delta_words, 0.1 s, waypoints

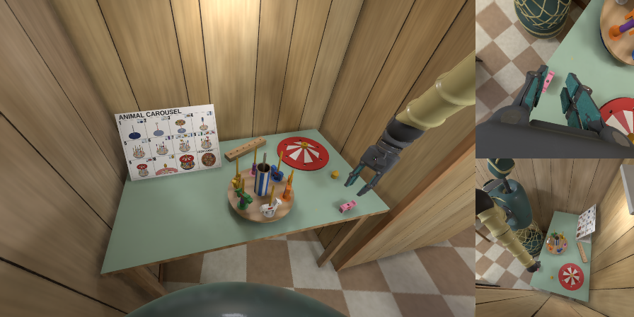R 420 524 422, -27 95 -17, -54 0 84, 36. Base. Head 3 43. Camera 674, 0 68 73, 100 0 0

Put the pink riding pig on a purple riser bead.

R right 26 down 54 cw 13 B500500500 E500500
